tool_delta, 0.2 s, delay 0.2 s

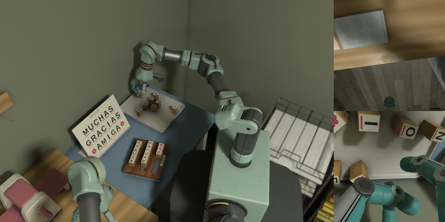R -134 1082 1136, -22 96 -17, -76 -28 -58, 35, tips 0 27 106, 21 12 147, -22 12 147. L -203 913 412, 0 100 0, 23 0 97, 142, tips 0 82 147, 71 -41 147, -71 -41 147. Base. Camera 1161, 0 73 68, 100 0 0

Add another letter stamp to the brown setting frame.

R458471504497481561501t500500500i500499500m499501500 L500500500500500500500 B500500500
